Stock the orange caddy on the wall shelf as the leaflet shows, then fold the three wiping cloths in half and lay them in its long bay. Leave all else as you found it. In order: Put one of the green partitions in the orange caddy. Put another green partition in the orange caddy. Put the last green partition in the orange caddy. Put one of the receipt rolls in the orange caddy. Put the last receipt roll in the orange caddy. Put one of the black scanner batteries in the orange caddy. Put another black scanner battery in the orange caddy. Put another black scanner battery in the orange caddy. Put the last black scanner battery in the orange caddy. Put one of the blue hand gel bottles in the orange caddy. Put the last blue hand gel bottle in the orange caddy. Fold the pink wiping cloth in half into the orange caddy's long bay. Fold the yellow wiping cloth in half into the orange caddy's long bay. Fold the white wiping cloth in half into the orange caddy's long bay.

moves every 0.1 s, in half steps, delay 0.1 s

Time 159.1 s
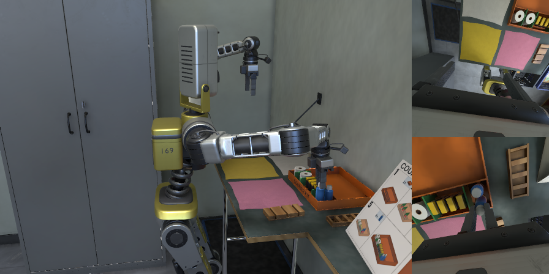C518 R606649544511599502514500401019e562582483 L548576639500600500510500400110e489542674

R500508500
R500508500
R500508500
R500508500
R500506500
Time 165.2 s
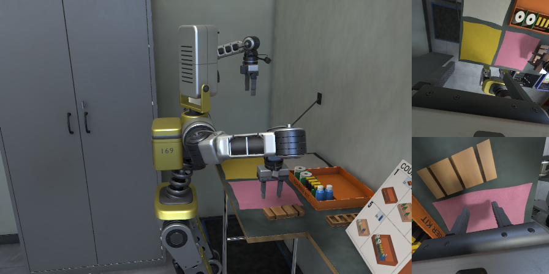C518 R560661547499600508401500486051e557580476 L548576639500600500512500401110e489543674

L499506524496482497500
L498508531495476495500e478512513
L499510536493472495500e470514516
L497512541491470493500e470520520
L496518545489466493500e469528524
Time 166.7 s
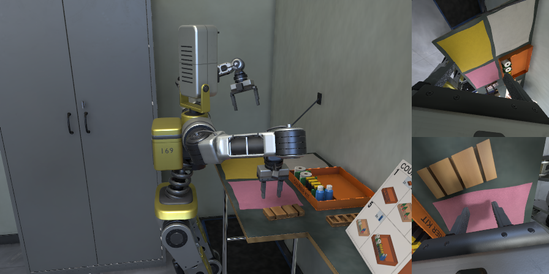C518 R560661548499600508401500486051e557580475 L549602665520593469587468462110e471573693

L528568466473472512500e529570518
L530566452476476515500e539570517
L532562437478480515500e548564514
L532554423480484517500e557558506
Re500502500 L529550413482486519500e565550501
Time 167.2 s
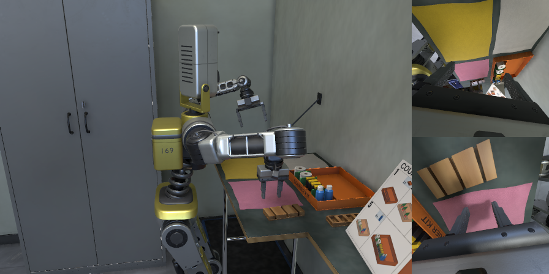C518 R560661548499600508401500486051e557580476 L557619653519586452596474490110e479593698

L526544406486490518500e572540496
L521538400492494517500e578526492
L515534399496496519500e579518487
L507530402500496516500e580506481
Re498494500 L499530405504498516500e574494478
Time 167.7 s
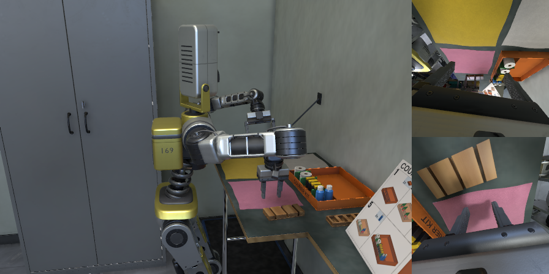C518 R560661548499600508401500486051e558580475 L563630626508584446600490499110e499603696

L492528412508498513500e575484474
L487526421512498513500e571478472
L483526432515498510500e567470471
L480528442517498508500e558466468
L480528454519496506500e552458467
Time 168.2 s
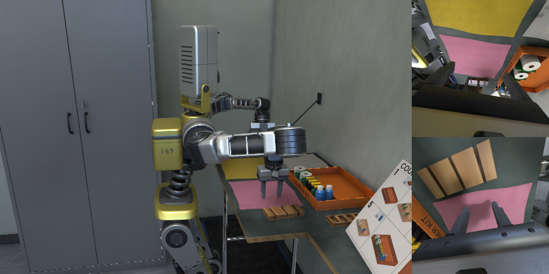C518 R560661547499600508401500486051e557580476 L560638605498590456600502500110e519598689

L481528466519496504500e544456468
L483528478521494503500e538458469
L484526486520494501500e534460467
L485524492520494499500e528456468
L488522500518494500500e522458469
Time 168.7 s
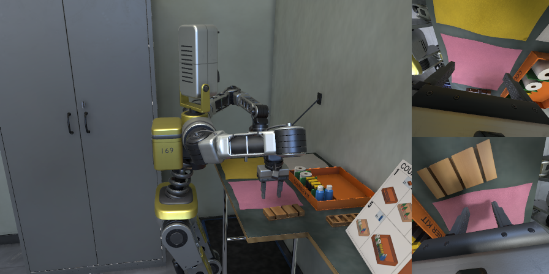C518 R560661548499600508401500486051e557580476 L555645597497596473600504506110e531587680

L490520503516494498500e517464474
L493516507516494498500e513468478
L495514509514494498500e511472478
L497510508510496499500e506476483
L497508506508498497500e504482487
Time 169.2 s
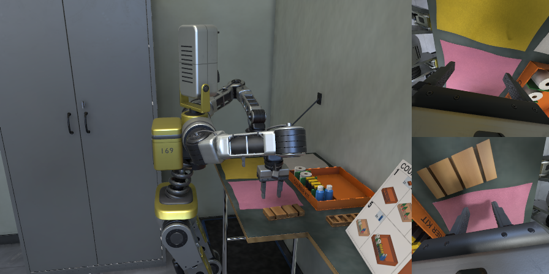C518 R560661547499600508401500486051e557580476 L553650599500599488599502512110e536577674

L499506504506498497500e505490489
L500502502504498499500e503492494
L500500502
hold
hold
L500502500500500500487
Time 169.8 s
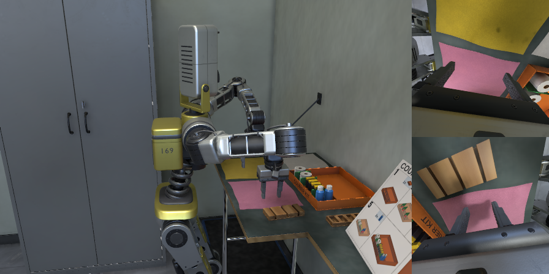C518 R560661548499600508401500486051e557580476 L553651600501600492599500514110e537574671

R500504498 L500512498
R500510498 L499524496500500500469
R499518496 L501538494
R501522496 L503550494498500500480
R501524494 L503554494
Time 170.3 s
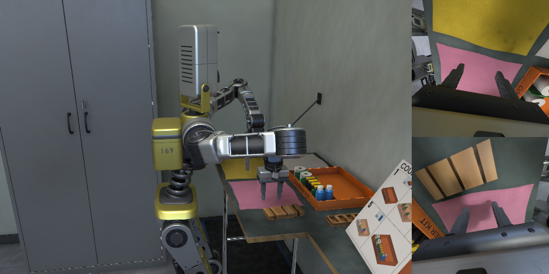C518 R560663547499600508401500486051e558581476 L553656599501600492599500514071e539577670

R501524496 L501552494
R499520496 L499542496
R500514498 L500530498
R500506498 L500516500
hold
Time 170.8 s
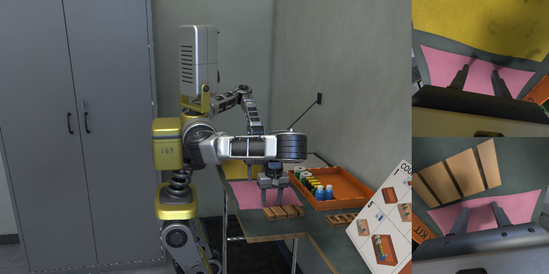C518 R560669546499600508401500486051e558584476 L553668598501600491599500513051e543584668

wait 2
L500500500
R500502500 L500504500
L500506500
R500504500 L500506500
L500506500500502500497
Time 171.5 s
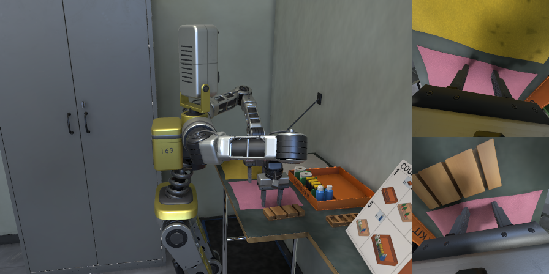C518 R560669546499600508401500486051e558584476 L553669598501600491599500513051e543585668

L500506500500500500509
R500502500500500500497 L502504500500500500500
hold
R500504500
L500506500
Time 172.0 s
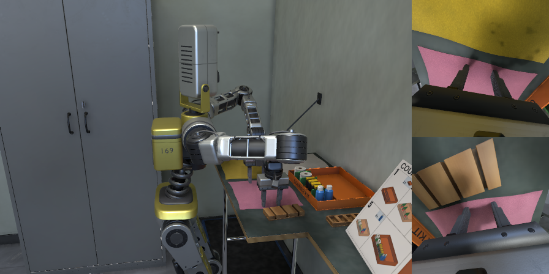C518 R560669546499600508401500486048e558584476 L553669598501600491599500513050e543585668

hold
hold
R502504502500500500495 L502506500500500500493
hold
R502502500 L500504500
hold
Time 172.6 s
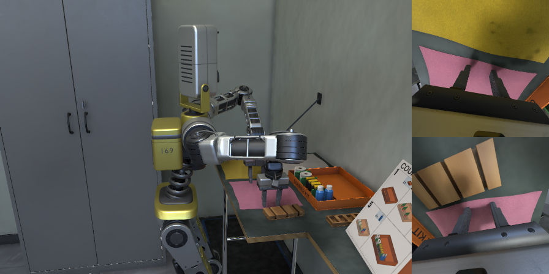C518 R560669546499600508401500486044e559584476 L553669598501600491599500513044e543585668

R502504500502500500494 L502506500500500500494
hold
hold
L502504500
R502502500500500500494 L502504500500500500493
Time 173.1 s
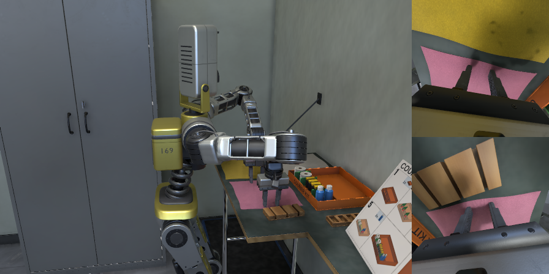C518 R560669546499600509401500486038e558585475 L553669598501600491599500513038e543585667

hold
R502504500 L500506500
hold
R500504500500500500494 L500506502500500500495
hold
hold
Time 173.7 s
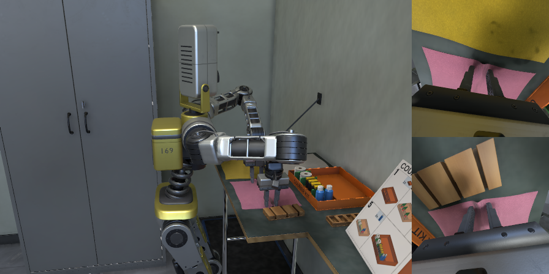C518 R560669546499600509401500486027e558585475 L553669598501600491599500513028e543585667

hold
R502504500500500500493 L502506502500500500492
hold
hold
hold
R502504500500500500495 L500506500500498500495
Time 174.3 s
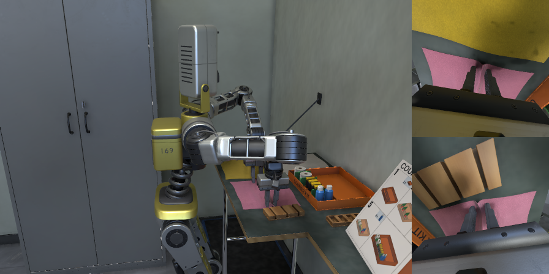C518 R560669546499600509401500486021e558585475 L553669598501600491599500513021e543585668

hold
hold
hold
R500502500500500500493 L500504500500500502493
hold
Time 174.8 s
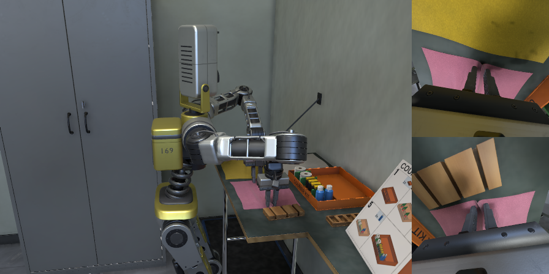C518 R560669546499600509401500486009e558585475 L554669597502600491599499513010e543585668

R500504500 L498506502
hold
R502504500500502500497 L498506500500500500497
L498508500
R500504500500500500504 L498506500500502502503
hold
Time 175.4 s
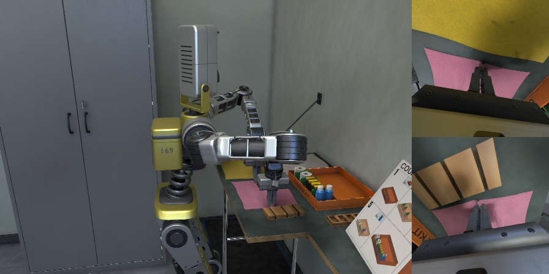C518 R560669546499600509401500487003e558585475 L554669597502600491599499513004e543585668

R500502500500500500495 L498506500500500502495
hold
R500504500
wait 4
R500502500
hold
hold
R500496500 L498500502
R500490500 L498494502
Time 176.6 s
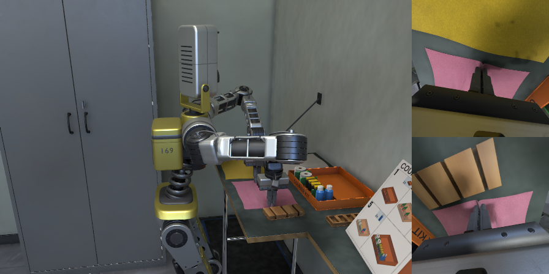C518 R560669546499600509401500487002e558585475 L554669597501600491599500513003e543585668

R500480500 L498484500
R500472500 L500472500
R502464500 L500464500502500500500
R502460500 L500460500
R502458498 L502458500
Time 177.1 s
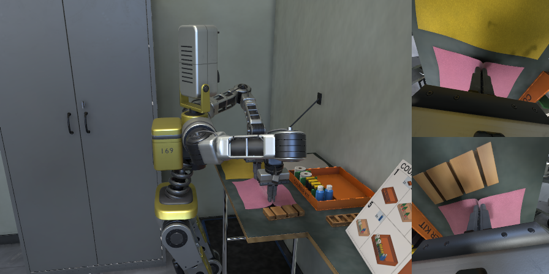C518 R560663546499600509401500487002e557582474 L553664598501600491599500513003e542582669

R504456499 L504456499
R506456499 L506456497
R508458497 L508458497
R510458497e487476494 L508458497
R510458497 L510458497e492476499
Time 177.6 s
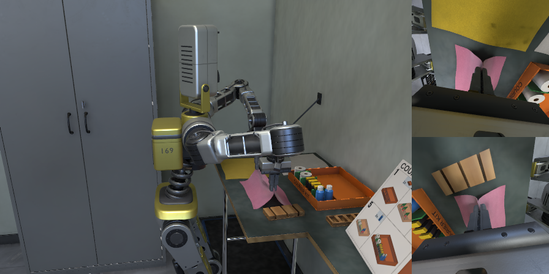C518 R561651546499600509401500487002e554577472 L555652597501600491599500513003e539576669

R508458497 L510458499e492476497
R508458497 L510458497e494480497
R510458497 L508458497e494482499
R510460497 L508460497e494482497
R508464497 L508466499
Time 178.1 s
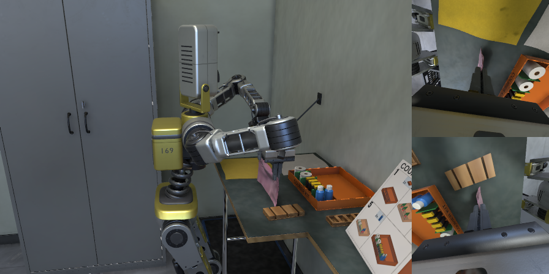C518 R564640545499600509401500487002e551571470 L557640596501600491599500513003e537571669

R506470497 L508470497
R506478499 L506478499
R504486499 L504484499
R502492500 L502492500
hold
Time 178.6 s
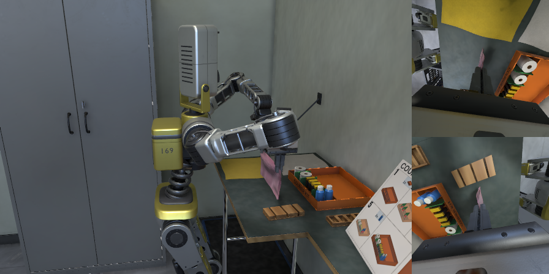C518 R565632544499600509401500487002e549569470 L559633596501600491599500513003e536568669

hold
hold
hold
hold
hold
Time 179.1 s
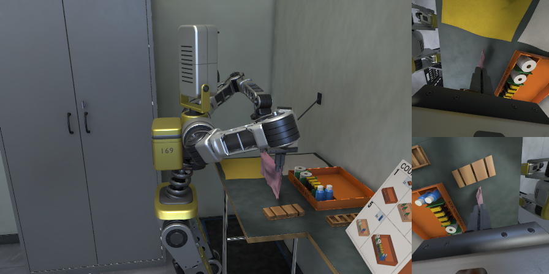C518 R565632544499600509401500487002e549569470 L559633596501600491599500513003e536568669

hold
hold
hold
hold
hold
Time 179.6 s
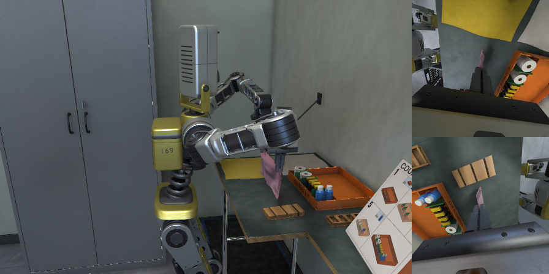C518 R565632544499600509401500487002e549569470 L559633596501600491599500513003e536568669

hold
hold
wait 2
R504496499 L504496499
R512492498 L510490501
R518486500500500498500 L518484502
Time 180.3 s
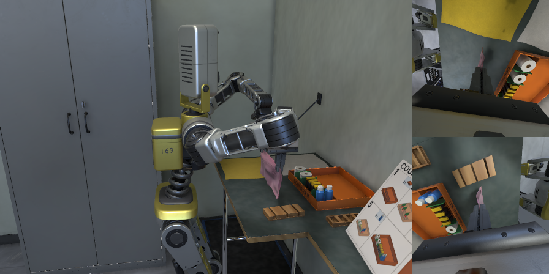C518 R566632544499600509401500487002e549569470 L559632596501600491599500513003e536568669

R522482501 L522482501500498498500
R531476502500498498500 L528476500501498496500
R536472501499498496500 L534472501
R542468500 L542466500502500498500
R549464502501500496500 L547464502499500496500
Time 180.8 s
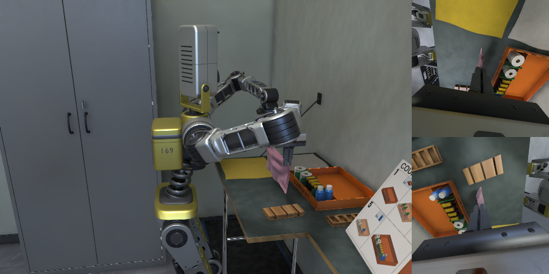C518 R574626545501600509401502486002e550568471 L567626596503600492599498514003e536566667

R553464503501500494500 L551466503499498494500
R553468503501498494500 L553470503501498494500
R557476504501498492500e507488519 L555476505503500492500e508488481
R559484504501500490500 L559482506503500490500
R561488506500500488500 L562488508501500490500
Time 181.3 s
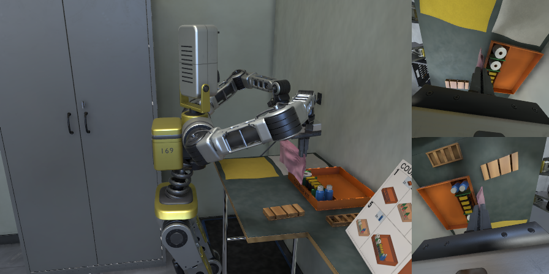C518 R589617546506599510401508485002e551566475 L581618597509599493599493514003e538564663

R562496508500500488500 L560496508501500490500
R564498508502500488500 L562500508502500488500
R562500508502500488500 L562500508502500488500
R562500508502500488500 L562500510502498488500
R562500510502500488500 L562500510502498486500
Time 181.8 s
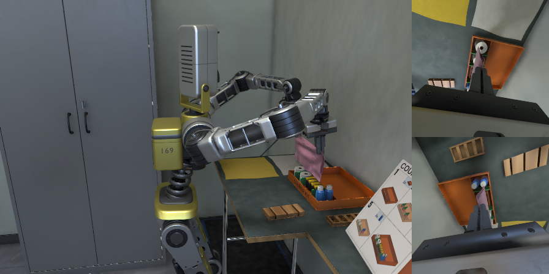C518 R605616548517598511403518485002e555566481 L598617599518598494597483514003e542565659

R562500508500500488500 L562500508502500486500
R562500508500500488500 L562502508502500488500
R562502508502500488500 L562504510502500488500e513504480
R562506508502500488500 L562504510500500488500e513506480
R560510508502500488500 L560508508500500488500e515512480
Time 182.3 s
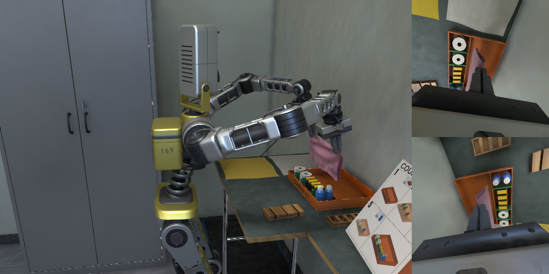C518 R622616550527595513405529485002e559569488 L615617602530595496595471514003e546567654

R560514508500502488500 L560516508502500488500e515516480
R559520506500502488500 L558520508502500488500
R557526506502500488500 L556526509503500490500
R553530507502500488500 L556530509503500490500
R553532507501500490500 L553534507501500490500
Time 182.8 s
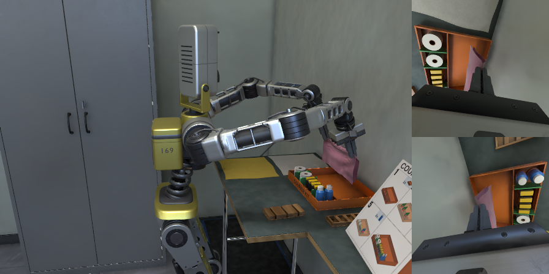C518 R638622552537592515409539487002e564574495 L630622604539592497591462514003e550572648

R551534507501500490500 L551534507500500488500
R549534508501500490500 L549534508503500490500
R545530504501500490500 L545530506503500492500
R541526505501500492500 L539528505501500492500
R533522504501500494500 L531522506501500492500
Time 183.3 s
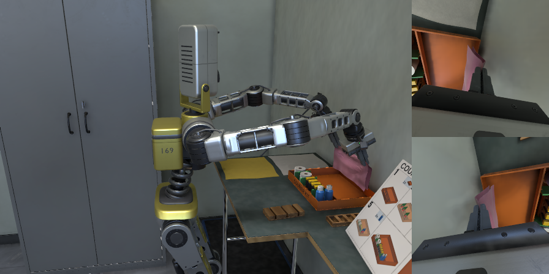C518 R651631554545588515413547487002e567581503 L644631606546589499588454513003e555580642

R527518504501500494500 L527518506501500494500
R520512501 L521514503499500496500
R514510500499500496500 L514510502
R508504501
R502502500 L502500500502500498500
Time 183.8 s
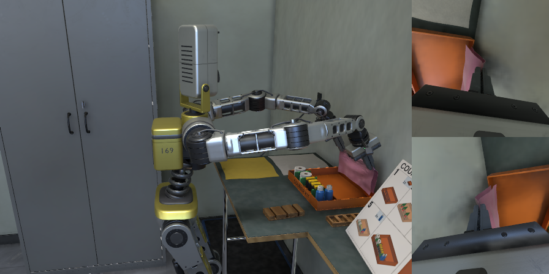C518 R657635555548586516415550487002e569586509 L650636607550587498586451513003e556585638

hold
hold
hold
hold
hold
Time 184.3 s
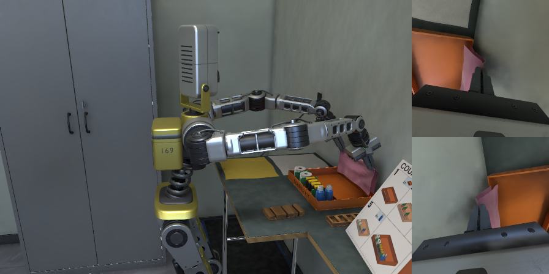C518 R657635555548586516415550487002e569586509 L650635607551586499586450512003e556585638

hold
hold
hold
hold
hold
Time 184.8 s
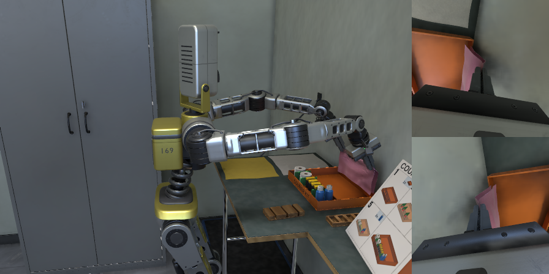C518 R657635555548586516415550487002e569586509 L650635607551586499586450512003e556585638

hold
hold
hold
hold
hold
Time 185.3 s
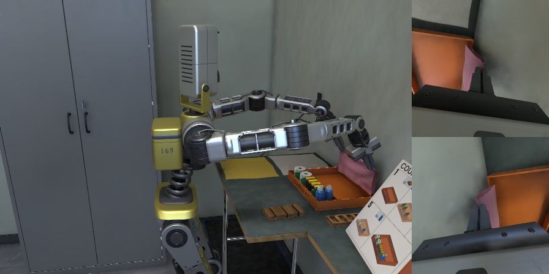C518 R657635555548586516415550487002e569586509 L650635607551586499586450512003e556585638

hold
hold
hold
R500506500 L498506500
R498514498500500502500 L498512500
R496524499 L496522501498500502500
